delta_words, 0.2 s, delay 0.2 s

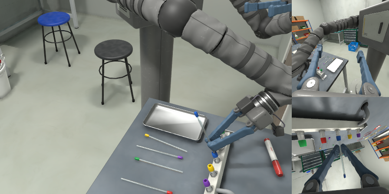R 180 577 505, -75 62 -24, 12 -23 -97, 5. L 351 328 834, -98 7 -20, -17 28 94, 124. Camera 676, 0 63 78, 100 1 0

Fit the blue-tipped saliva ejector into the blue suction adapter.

R right 3 down 8 near 1 tipaway 0 close 5 L right 0
